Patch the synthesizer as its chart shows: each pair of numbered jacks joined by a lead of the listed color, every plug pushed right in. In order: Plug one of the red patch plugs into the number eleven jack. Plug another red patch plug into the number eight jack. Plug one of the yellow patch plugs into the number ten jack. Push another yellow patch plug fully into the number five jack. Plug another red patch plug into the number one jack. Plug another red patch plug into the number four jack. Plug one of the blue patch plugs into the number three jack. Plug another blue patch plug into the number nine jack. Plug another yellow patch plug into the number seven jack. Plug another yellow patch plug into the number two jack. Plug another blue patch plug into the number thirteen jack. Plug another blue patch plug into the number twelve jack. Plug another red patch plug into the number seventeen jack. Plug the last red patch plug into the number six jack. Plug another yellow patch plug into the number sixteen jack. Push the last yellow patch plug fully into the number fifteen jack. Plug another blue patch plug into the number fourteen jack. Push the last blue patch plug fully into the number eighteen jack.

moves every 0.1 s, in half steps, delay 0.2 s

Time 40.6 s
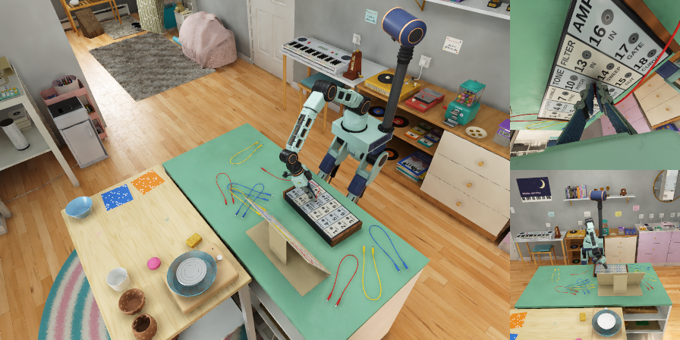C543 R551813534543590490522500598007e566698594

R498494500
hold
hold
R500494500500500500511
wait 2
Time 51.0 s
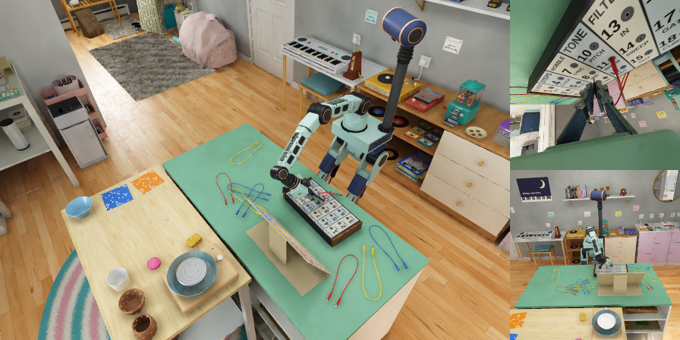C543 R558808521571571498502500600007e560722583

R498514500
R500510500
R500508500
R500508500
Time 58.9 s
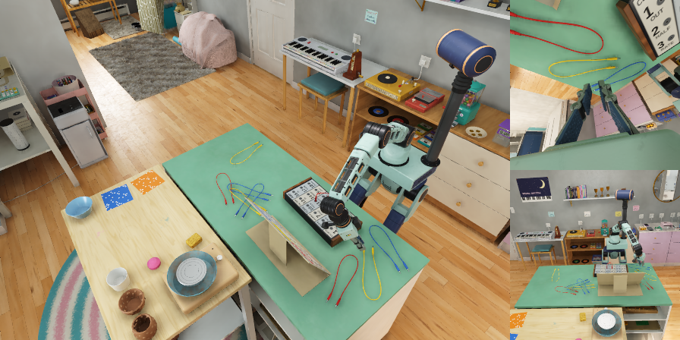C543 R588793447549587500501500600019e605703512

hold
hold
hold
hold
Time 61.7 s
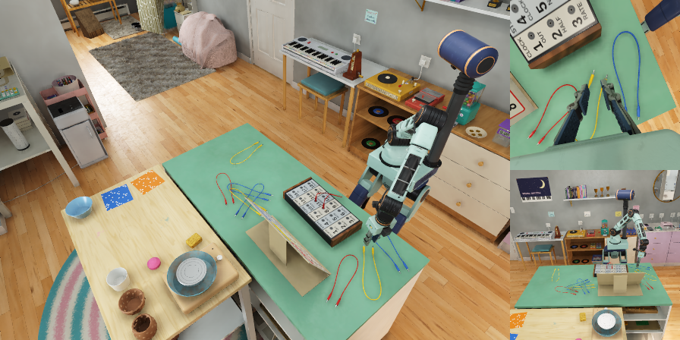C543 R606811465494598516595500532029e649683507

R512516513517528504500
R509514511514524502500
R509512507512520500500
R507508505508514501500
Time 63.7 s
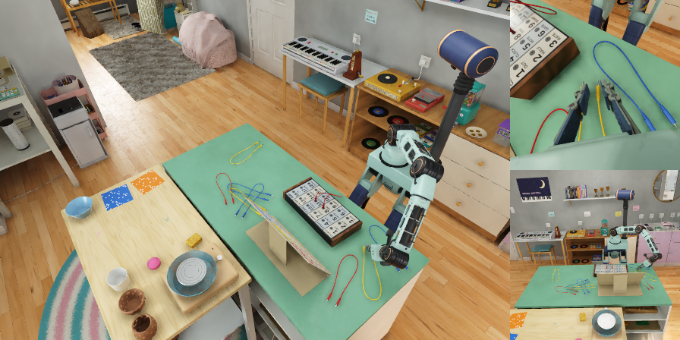C543 R611825463501575566600500498029e649725482

R500522498506502499500
R502514500
hold
hold
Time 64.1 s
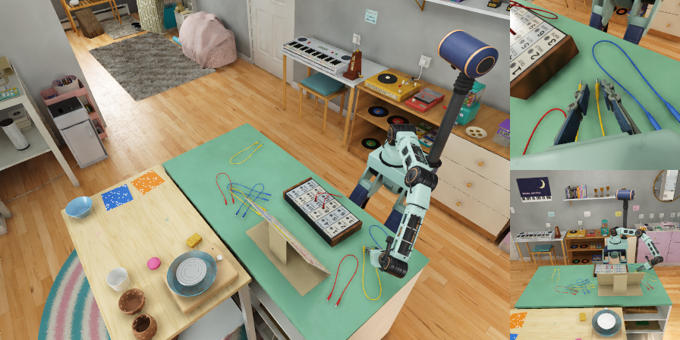C543 R611828462502570571600500496028e646736480

R500508500500500498490
R500508500500500498490
R500508502498500500490
R504508501498500498478
hold
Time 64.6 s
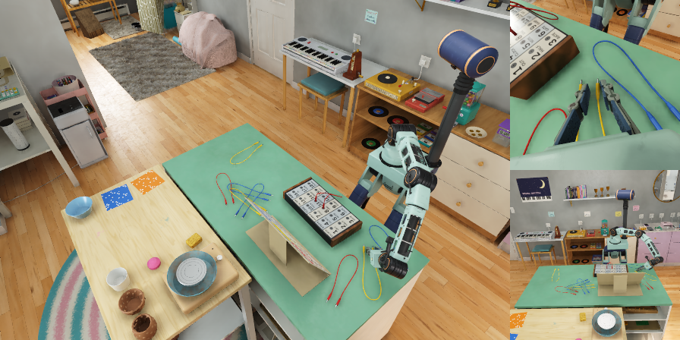C543 R610828462502570571600501496019e646736480

R502506500
hold
hold
hold
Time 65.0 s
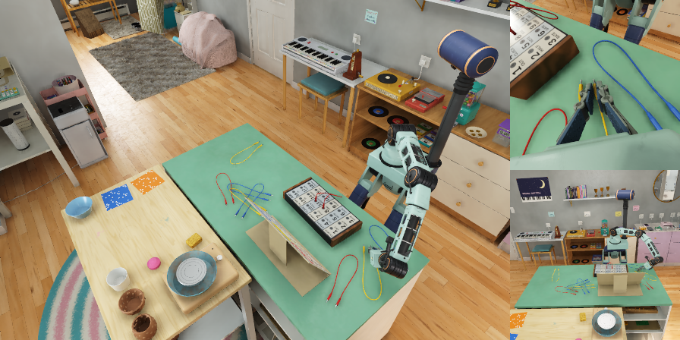C543 R611828462502570571600500497008e646736480

hold
R502492500498500500500
R500468502494500499500
R495438507486498500500
R490416513476496499500
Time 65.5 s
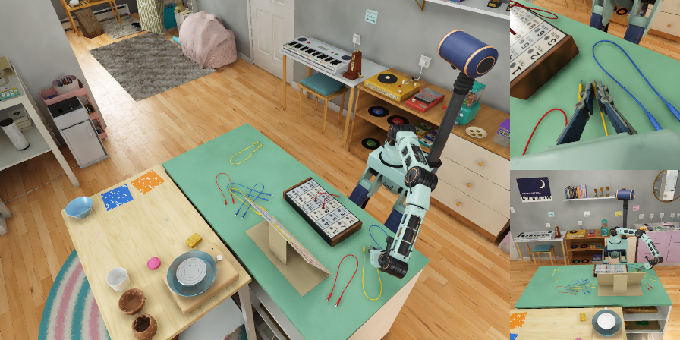C543 R611828462502571571600500497008e646735480

R488404520468496500500
R485398526466496500500
R484400528466494500500
R478400531466494498500
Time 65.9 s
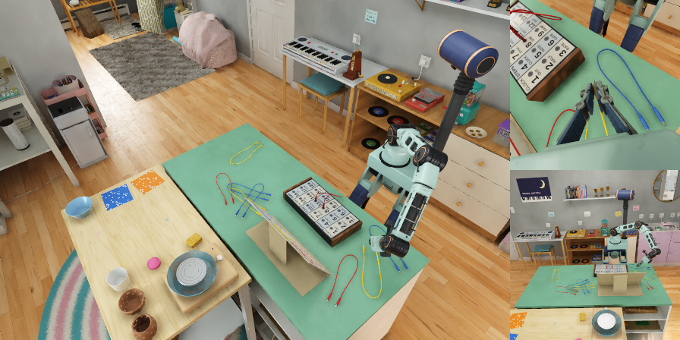C543 R609811465501582558600500499008e651709488

R469412542466496498500
R457426554466496498500
R446448566467496496500
R439470573467496496500
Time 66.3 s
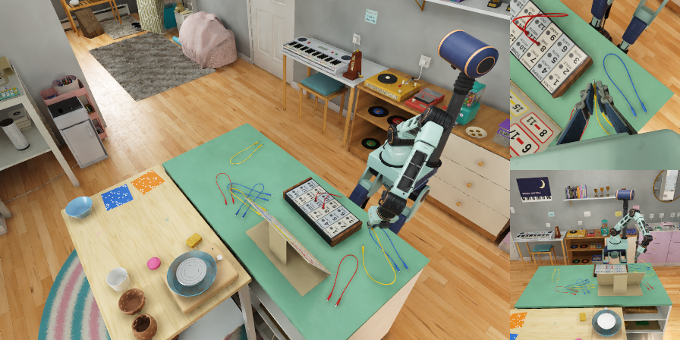C543 R603789474499595530600500503008e652676516

R432488579467496496500
R434496579467496498500
R433502577467496498500
R433504577465496496500
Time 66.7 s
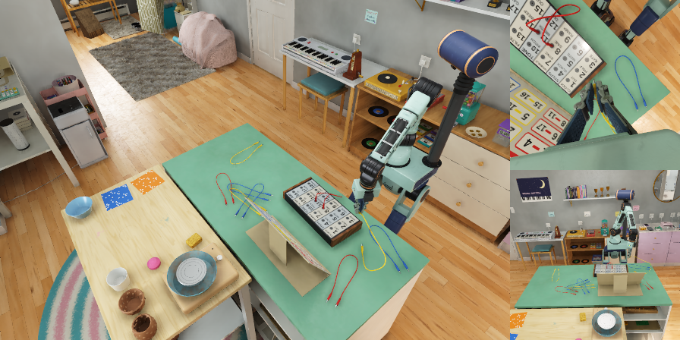C543 R592783489500600508600499506008e648667532

R430504580465494496500
R427502576465494496500
R424504568467496496500
R418506565465496496500
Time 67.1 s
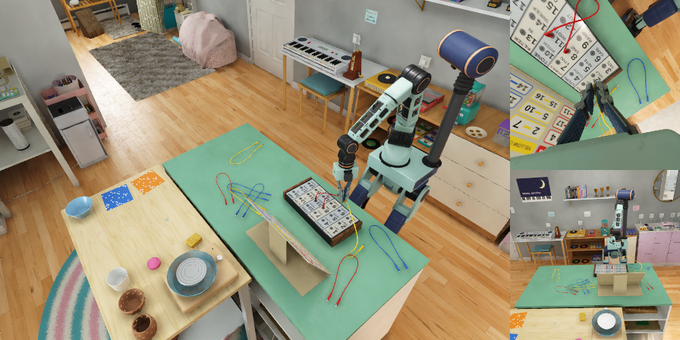C543 R576784508503598479600499510008e639663548

R413508558465494496500
R408512550465494496500
R410528540465496496500
R424554532465496494500
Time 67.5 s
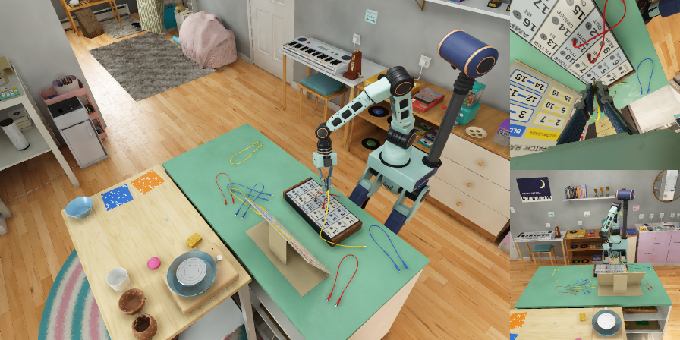C543 R558785523507589455599499513008e619669549

R445574523467496496500
R468580514473498497500
R485570506482500498500
R494556501492500499500
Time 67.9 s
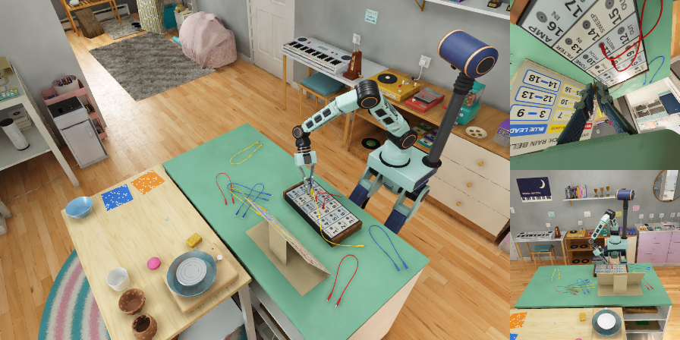C543 R544797529512575435599499517008e594686554

R500536500
R500516500
hold
hold
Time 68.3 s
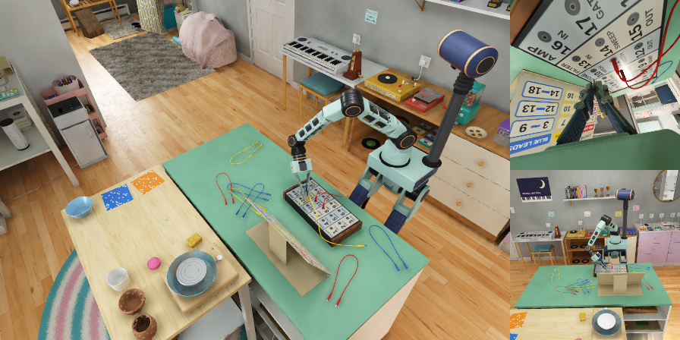C543 R543808530512571431599500517008e588693555

R504504503496500499500
R505508509494500499500
R503510508
R502512502
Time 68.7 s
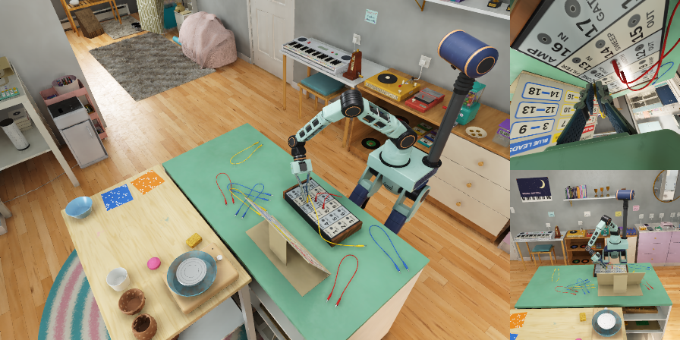C543 R543808530512570430599500517008e588693556

R500512500
R500510500
R500508500
R500508500
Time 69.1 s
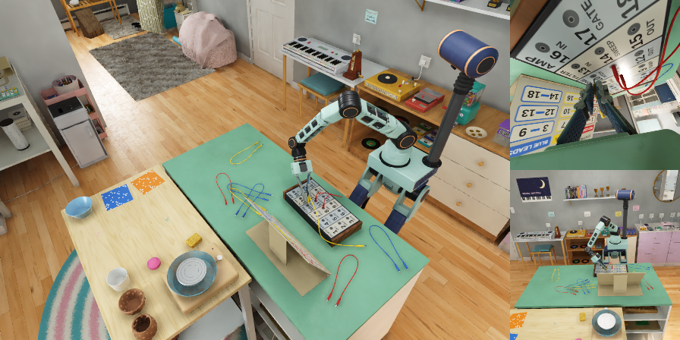C543 R543811531513569429598500517008e586695557

R498508500
R500508500
R500506500
hold
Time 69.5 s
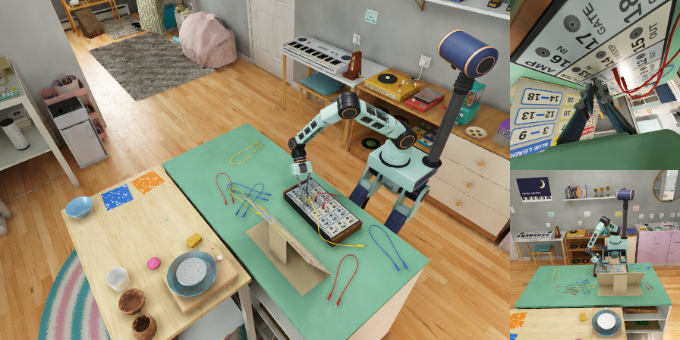C543 R543812531513569429598500517008e585696557

hold
R500502500517500504500e518484469
R500500498533500508500
R500500498539500509500
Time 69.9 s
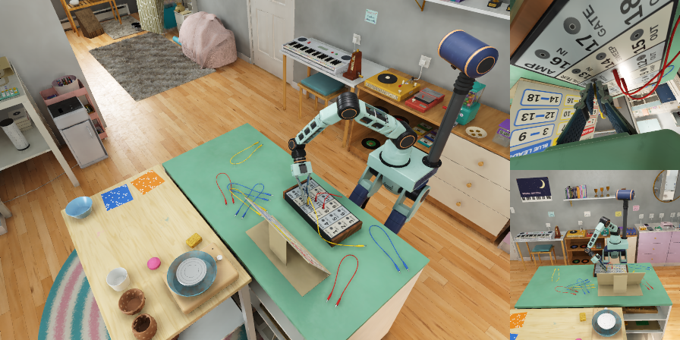C543 R543813531513570429598500517008e587695555

R500502500537500507500
R499506504525500505500
R498508502
R499510504
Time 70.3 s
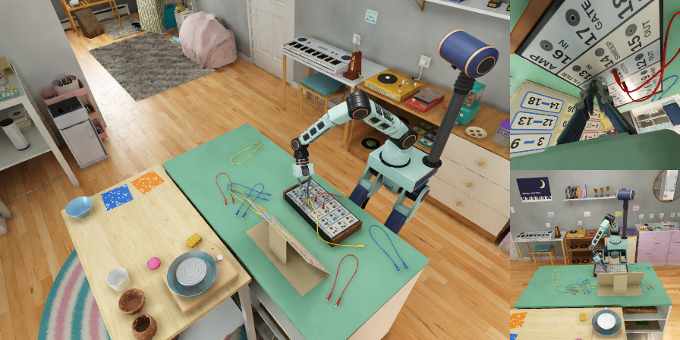C543 R544812530509586450598500518008e595688544

hold
hold
hold
R500506500519500504500
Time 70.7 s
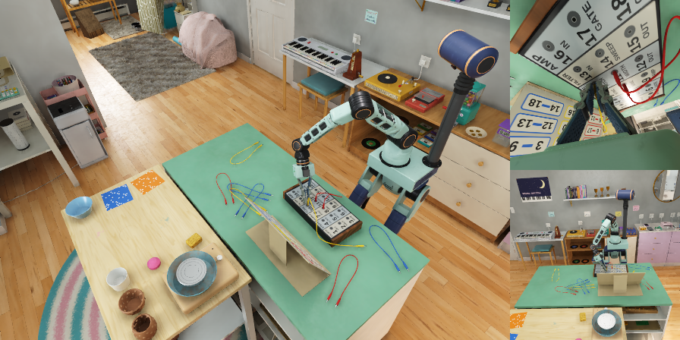C543 R543813530509587451598500518008e595689544

R500506498531500506500
R502510498525500505500
R500518502
R500522502
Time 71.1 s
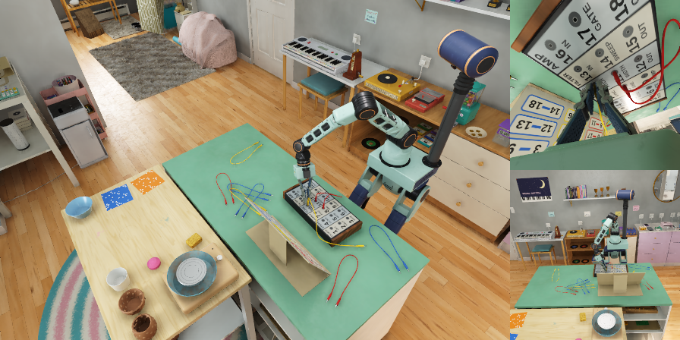C543 R543812530507592460598500518008e599687540

R500524502504500499500
hold
hold
hold
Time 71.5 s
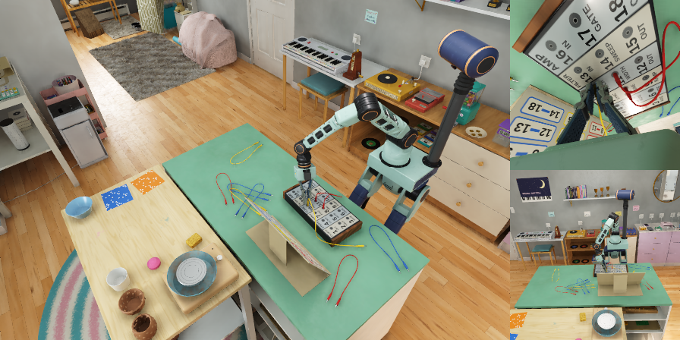C543 R543814530506593463598500518007e599687538

R500510500
R500504500
R500500500
R500498500
R500496502
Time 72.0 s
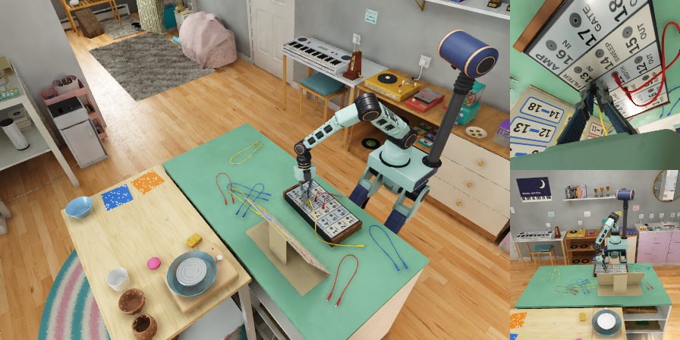C543 R543814530506593464598500518007e600687538

R500494502
hold
hold
R500494502500500500511
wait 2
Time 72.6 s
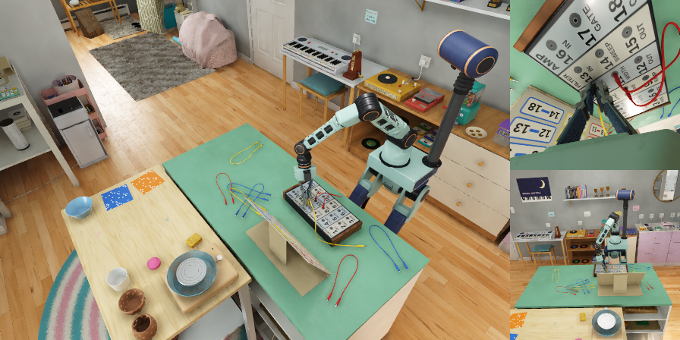C543 R543813530506593465598500518007e600687538

hold
R500488502
R499466506
R499440510504494501500
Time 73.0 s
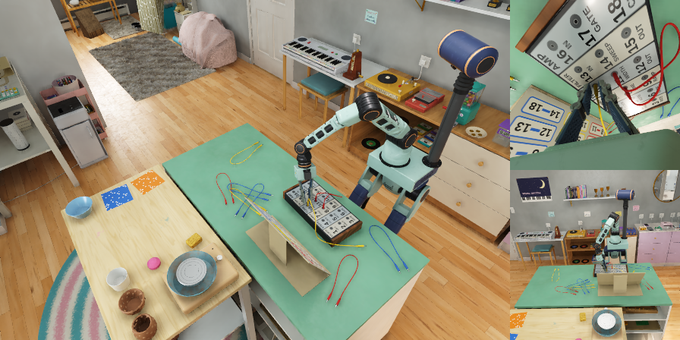C543 R544812530506593465598500518019e601686538

R501420508508488501500
R515422490512482502500
R536432467517476504500
R555452444519474506500
